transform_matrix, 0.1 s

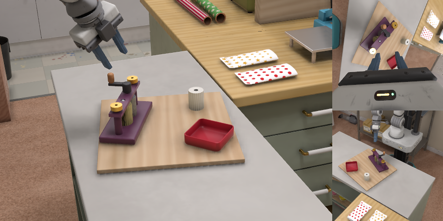R 536 51 227, 40 23 -89, 82 35 46, 42. Camera 299 -1129 708, 26 85 -47, 95 -31 -4
matrix: -0.411 0.819 0.400 0.536 0.910 0.346 0.227 0.051 0.048 0.458 -0.888 0.227; gripper: 0.042

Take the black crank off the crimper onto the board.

matrix: -0.511 0.793 0.331 0.544 0.860 0.476 0.185 0.064 -0.011 0.379 -0.925 0.216
